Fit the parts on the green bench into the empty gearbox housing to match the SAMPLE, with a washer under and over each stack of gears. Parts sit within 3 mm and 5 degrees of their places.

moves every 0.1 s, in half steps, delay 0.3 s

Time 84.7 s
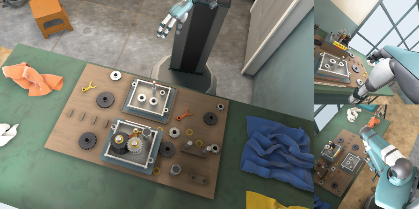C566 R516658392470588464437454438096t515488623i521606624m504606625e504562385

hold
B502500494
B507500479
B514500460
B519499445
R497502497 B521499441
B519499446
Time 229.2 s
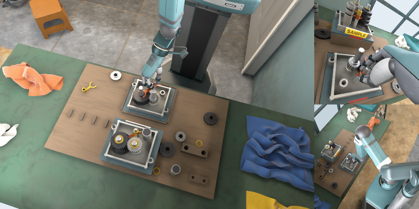C566 R500686350514597482421500438009t515534624i524558626m506558625e516548382

R502508500505490505500
R504510499506486508500
R504512499506486508500
R504510499505490505500
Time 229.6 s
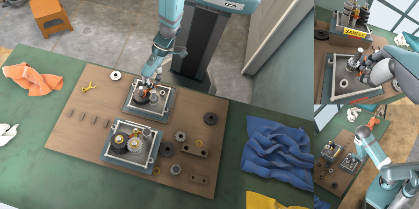C566 R500687350514597482421500439009t515534624i525557626m507558625e515548382

hold
R504508501
hold
hold
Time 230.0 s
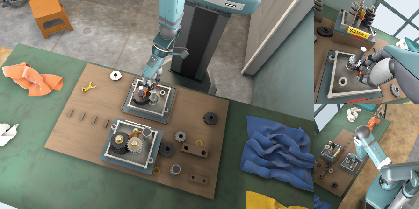C566 R500687349510598486426498433009t516533624i525557626m507557625e515548381

R504502501
R504498501
R504494501
R504488501
R504484501
R502484500
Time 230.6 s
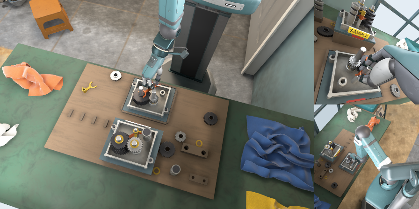C566 R500687349510599486426499433009t516533624i525557626m507557625e516548382

R504490501
hold
hold
R502502498503492505500i496488495
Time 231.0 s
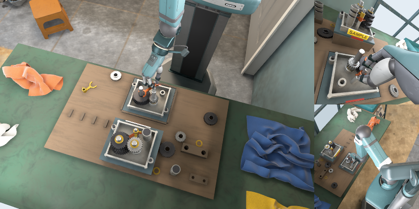C566 R500684350511598486426499433009t516534624i525557626m507558626e517545383

R502506498506484510500
R502512500506488508500
R502514500
R502512502499506496500
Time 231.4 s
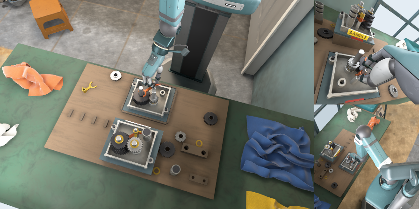C566 R500684350511599487426499433009t516534624i525558626m507558626e517545383

R502506502494514492500
R500504502492518490500
R499504504492518488500
R501504504494516488500
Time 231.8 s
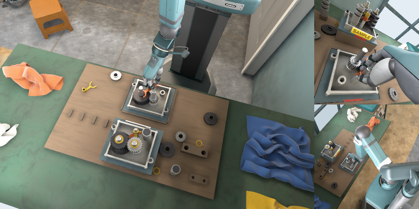C566 R500686349508599490431498428009t517534624i524558626m507557626e516547382

R501504504494514490500
R502504502497510493500
hold
R502506500502496500500
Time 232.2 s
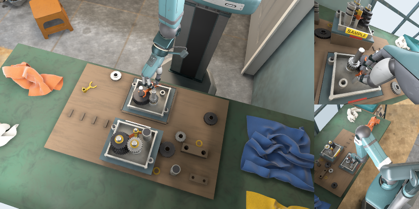C566 R500686349513598483422500438009t516533624i524558626m507558626e515548382

R502508500505490505500
R504510501506486508500
R504512501506486508500
R504510501505490505500
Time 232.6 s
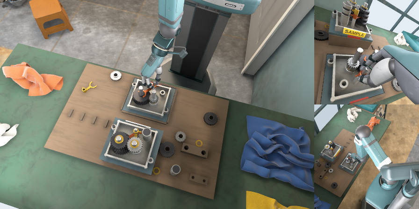C566 R500686349515597481420501440009t515533624i524558626m507558625e515548382

Rt502515495i498489496m499496499
hold
hold
R502502502
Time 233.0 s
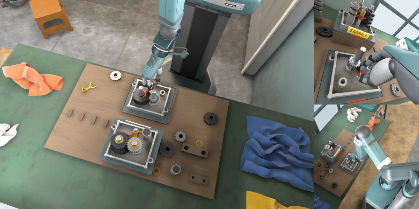C566 R500687349511598485425498434009t516533624i524557625m507557625e515548381

R502496502
R502492502
R502488502
R502486500
R502484500
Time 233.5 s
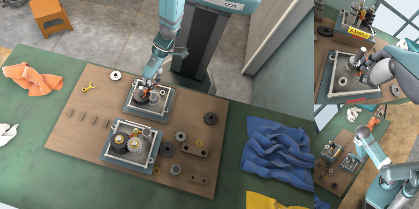C566 R500687349510599486426499433009t516533624i524558626m506557625e516548382

hold
Rt501512496
Rt501514495
hold
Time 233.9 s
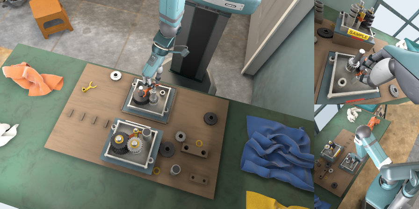C566 R500684350511599487426499433009t516534624i524558626m506557626e517545383

hold
R502502500503492505500
R502508498506486508500
R502512498506488508500
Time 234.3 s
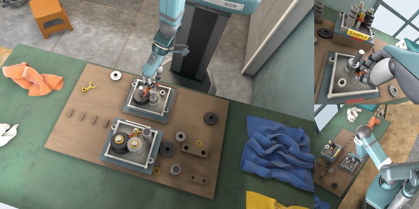C566 R500684350511599487426499433009t516534624i524558626m506557626e517545383

R502514500
R502510502497506497500
R500504502494514492500
R500502502494518488500
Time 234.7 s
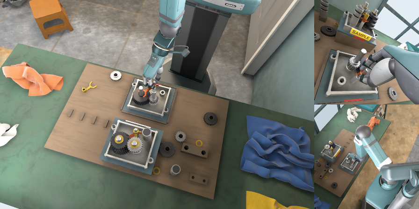C566 R500685349508599490430498428008t516534624i524558626m506557626e517546383

R500502502494518488500
R500502502494516490500
R499502504494514492500
R502504502495510493500
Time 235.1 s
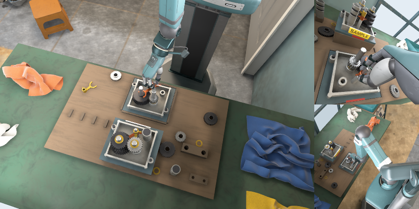C566 R500686350511598486426499433009t516534624i524558626m506557626e516547382

R502504502498504498500
R502506500502496500500
R502508500505490505500
R502508500506486508500
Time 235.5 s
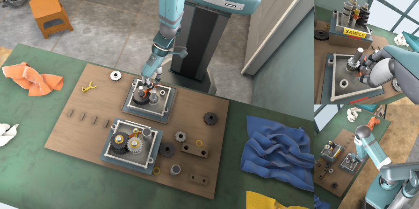C566 R500686350515597481419501441009t515534624i524558626m506558625e515548382

R502510500506486508500
R502510500505490503500
R502508500504496501500
hold
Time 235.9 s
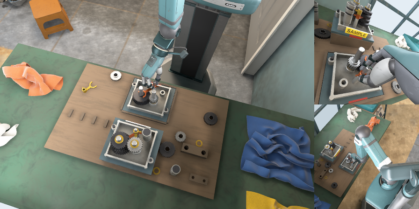C566 R500687350513598483422499437009t515534624i524558626m506557625e515548381

hold
R503502503
R503496503
R502492500
R502488500
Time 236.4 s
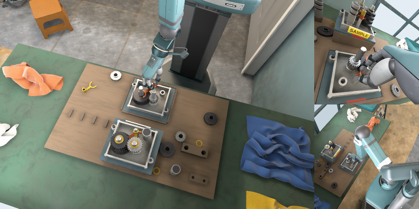C566 R500687349511598486426499433009t516533624i524557626m506557625e515548381

R502486500
R502484500
hold
R502494502
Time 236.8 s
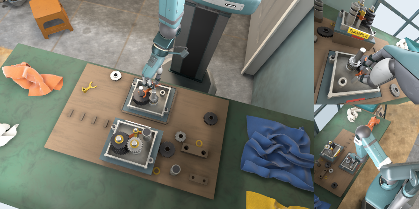C566 R500686350511599487426499433009t516534624i524558626m506557626e516547382

hold
Ri497487495
hold
R502500502498504498500
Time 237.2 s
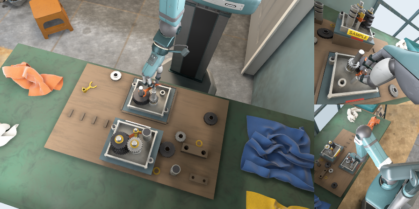C566 R500684350511598487426499433009t516534624i524558626m506557626e517545383

R502504502495510495500
R500504502495512493500
R500506502495510493500
R502504502497506495500
hold
